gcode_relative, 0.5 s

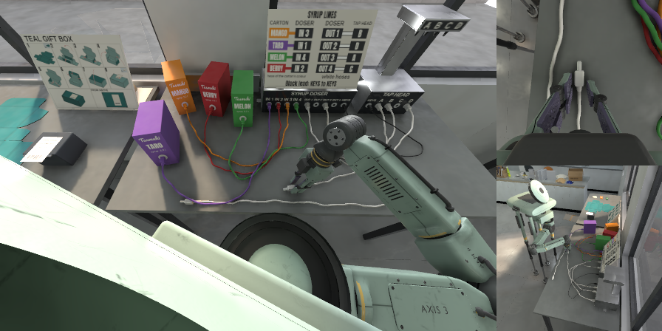R 524 -20 28, -13 17 -98, 81 59 0, 25. Base. Head 24 57. Camera 220 29 545, 50 22 -84, 41 -91 0

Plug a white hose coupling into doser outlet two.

G91 G1 X-0.3 Y0.0 Z-4.5 A0.0 B0.0 C0.0 S9.1
